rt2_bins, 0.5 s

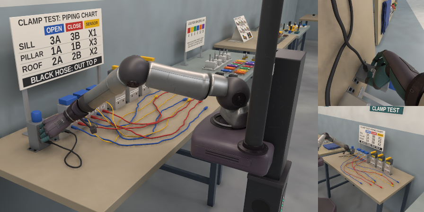R 750 230 51, 75 -5 -66, 1 100 -8, 10, tips 18 29 106, 18 65 107, 6 43 74, -10 40 66, -21 39 60. Base. Camera -227 1044 671, 45 -81 -37, -87 -49 2

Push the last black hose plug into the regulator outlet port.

0 129 127 115 127 129 129 227 128 128 128 128 128 128 128 128 128 128 128 128 128 128 128 128 128 128
